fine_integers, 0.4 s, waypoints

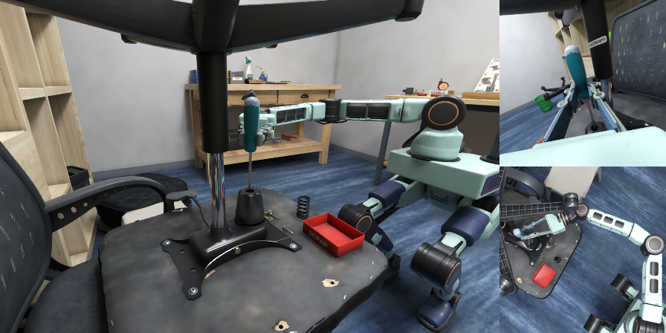R 705 -47 777, 56 83 0, 83 -56 2, 21. Base. Camera 942 390 886, -45 -83 -33, -88 47 0
70466,-4656,77699,-16362,-8821,-16439,2146,0,0,0

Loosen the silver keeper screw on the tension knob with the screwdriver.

70122,-4443,78027,-19569,-4942,-19662,0,-21,4,-1
